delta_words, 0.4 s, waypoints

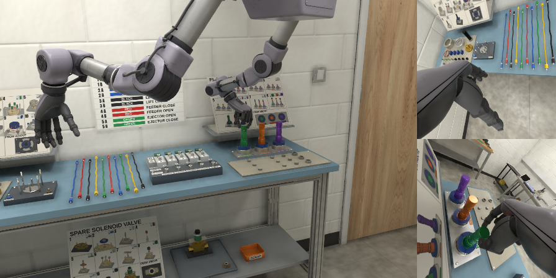R 156 394 1567, 0 100 0, 90 0 -44, 13, tips 15 27 124, 22 65 125, 5 45 63, -12 42 56, -28 40 51. L -431 262 963, 32 93 -19, 78 -37 -51, 96, tips 15 12 123, 26 -105 124, 5 -106 125, -16 -106 122, -40 -102 103. Base. Camera 1402, -1 28 96, 100 3 0

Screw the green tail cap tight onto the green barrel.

R right 0 ccw 1 close 1t500499500i500500499m500500500r500499500l500499501 B500500500
